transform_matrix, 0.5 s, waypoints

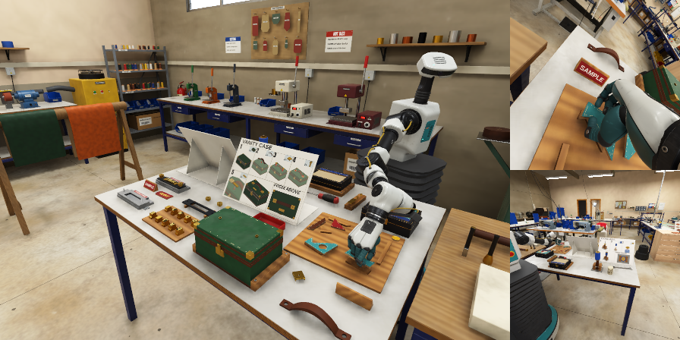R 358 -818 859, 0 0 -100, 14 -99 0, 11, tips 18 28 107, 18 64 108, 7 44 67, -10 41 60, -21 41 54. Base. Camera 759 -1499 1457, -77 52 -37, 56 83 0
matrix: 0.989 0.145 -0.001 0.358 0.145 -0.989 0.000 -0.818 -0.001 0.000 -1.000 0.859; gripper: 0.011; thumb: 0.018 0.028 0.107; index: 0.018 0.064 0.108; middle: 0.007 0.044 0.067; ring: -0.010 0.041 0.060; little: -0.021 0.041 0.054
base: 0.000 0.000 0.000

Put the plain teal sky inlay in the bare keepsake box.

matrix: 0.989 0.145 -0.002 0.358 0.145 -0.989 0.001 -0.818 -0.002 -0.002 -1.000 0.900; gripper: 0.000; thumb: 0.017 0.031 0.105; index: 0.019 0.058 0.107; middle: 0.007 0.045 0.065; ring: -0.010 0.041 0.058; little: -0.021 0.041 0.052
